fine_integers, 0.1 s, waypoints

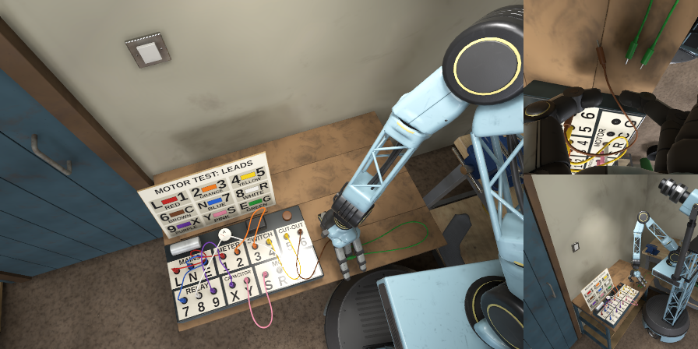R 339 283 87, -6 7 -100, -94 -34 3, 22, tips 0 -24 158, 30 124 157, 0 22 161, -30 123 158. Camera 108 483 1172, 42 0 -91, -14 -99 -6
33853,28307,8657,-25465,17911,1411,2250,0,-2363,15773,3035,12439,15690,0,2217,16057,-3034,12325,15836

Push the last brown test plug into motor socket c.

34850,28161,6657,-25368,18063,1459,2219,0,-2351,15777,3034,12464,15660,0,2231,16081,-3034,12511,15656
